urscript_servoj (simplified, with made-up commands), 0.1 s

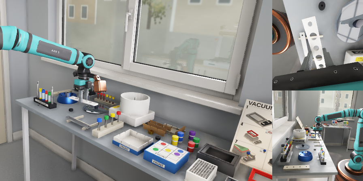R joints 18 -2 108 0 74 77, 601 -175 125, 0 0 -100, 100 -8 0, 31. Camera -383 -913 533, 89 38 -26, 41 -90 10
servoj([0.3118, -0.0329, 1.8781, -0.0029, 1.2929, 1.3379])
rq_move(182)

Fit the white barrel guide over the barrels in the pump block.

servoj([0.2319, -0.0515, 1.8405, -0.0023, 1.3493, 1.0510])
rq_move(255)
